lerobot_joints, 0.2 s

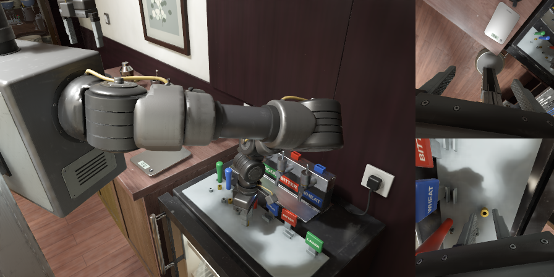R joints 75 50 -119 106 -53 -19 52, 402 -360 41, 0 0 -100, -100 0 0, 30. L joints 169 15 -144 122 -33 54 -172, 383 186 559, 0 0 -100, 0 -100 0, 110. Torso joints 940. Base. Camera -228 -616 766, 72 45 -53, 50 -86 -4
{"right_j1.pos": 75.3, "right_j2.pos": 50.0, "right_j3.pos": -118.6, "right_j4.pos": 106.1, "right_j5.pos": -53.3, "right_j6.pos": -19.3, "right_j7.pos": 52.2, "right_grip.pos": 28, "left_j1.pos": 169.2, "left_j2.pos": 15.1, "left_j3.pos": -143.6, "left_j4.pos": 121.8, "left_j5.pos": -32.5, "left_j6.pos": 53.8, "left_j7.pos": -172.2, "left_grip.pos": 100, "t1.pos": 940.0, "forward.pos": 0.0, "left.pos": 0.0, "turn_left.pos": 0.0}

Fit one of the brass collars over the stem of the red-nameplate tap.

{"right_j1.pos": 74.0, "right_j2.pos": 49.5, "right_j3.pos": -119.0, "right_j4.pos": 104.5, "right_j5.pos": -51.7, "right_j6.pos": -19.7, "right_j7.pos": 51.0, "right_grip.pos": 25, "left_j1.pos": 169.4, "left_j2.pos": 15.2, "left_j3.pos": -143.6, "left_j4.pos": 121.8, "left_j5.pos": -32.5, "left_j6.pos": 54.0, "left_j7.pos": -172.2, "left_grip.pos": 100, "t1.pos": 939.1, "forward.pos": 0.0, "left.pos": 0.0, "turn_left.pos": 0.0}
